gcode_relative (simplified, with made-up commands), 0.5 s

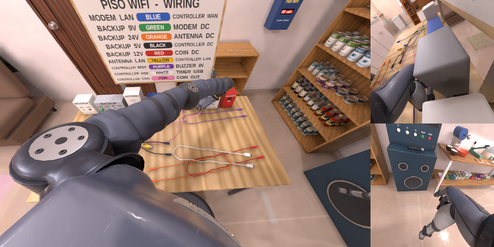R 449 -422 163, 34 3 -94, 10 -100 0, 72, tips 15 -12 123, 15 106 124, 6 43 74, -10 40 66, -21 39 60. L 620 261 36, 11 13 -99, 78 -62 0, 0, tips 12 -38 105, 19 -57 109, 6 -45 63, -11 -43 56, -22 -42 51. Base. Head 33 54. Camera 107 39 623, 49 32 -81, 55 -83 0

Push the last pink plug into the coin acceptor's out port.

T1 G91 G1 X-0.5 Y-0.5 Z-0.1 A0.0 B0.0 C0.0 S71.6
T2 G91 G1 X0.4 Y-3.2 Z2.0 A0.1 B-0.7 C0.2 S0.0
M100 (base) -0.1 0.0 0.0
